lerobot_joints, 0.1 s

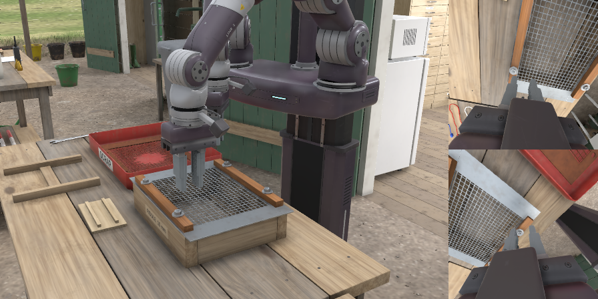R joints -37 13 36 108 0 21 94, 318 8 152, 1 1 -100, -84 -55 -1, 26. L joints -3 40 22 73 0 44 -100, 543 165 152, 1 -1 -100, -97 22 -2, 26. Torso joints 819. Base. Camera 1098 819 532, -66 -67 -34, -71 71 0
{"right_j1.pos": -37.2, "right_j2.pos": 13.2, "right_j3.pos": 36.3, "right_j4.pos": 108.2, "right_j5.pos": 0.5, "right_j6.pos": 21.1, "right_j7.pos": 93.6, "right_grip.pos": 28, "left_j1.pos": -3.2, "left_j2.pos": 40.4, "left_j3.pos": 22.1, "left_j4.pos": 72.7, "left_j5.pos": 0.3, "left_j6.pos": 43.7, "left_j7.pos": -99.9, "left_grip.pos": 28, "t1.pos": 819.4, "forward.pos": 0.0, "left.pos": 0.0, "turn_left.pos": 0.0}

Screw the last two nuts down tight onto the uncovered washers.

{"right_j1.pos": -29.9, "right_j2.pos": 7.2, "right_j3.pos": 36.0, "right_j4.pos": 113.6, "right_j5.pos": 0.2, "right_j6.pos": 22.3, "right_j7.pos": 86.5, "right_grip.pos": 28, "left_j1.pos": -2.5, "left_j2.pos": 31.4, "left_j3.pos": 24.9, "left_j4.pos": 81.6, "left_j5.pos": 0.4, "left_j6.pos": 41.3, "left_j7.pos": -100.6, "left_grip.pos": 28, "t1.pos": 819.4, "forward.pos": 0.0, "left.pos": 0.0, "turn_left.pos": 0.0}
